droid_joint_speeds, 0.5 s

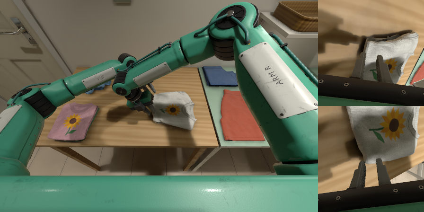R joints 103 -8 -122 88 106 -85 88, 492 38 75, -1 -47 -88, -1 -88 47, 22. L joints 67 30 -74 89 -94 71 53, 628 42 74, 0 -46 -89, 0 -89 46, 22. Torso joints 579. Base. Head 0 53. Camera 131 1 601, 60 0 -80, 0 -100 0

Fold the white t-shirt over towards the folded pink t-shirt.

[0.04, 0.17, 0.06, 0.22, -0.06, 0.10, -0.16, 0.74, 0.10, -0.13, -0.06, -0.09, -0.05, 0.11, -0.13, 0.74, 0.000, 0.000, 0.000, 0.000, 0.00, 0.00]
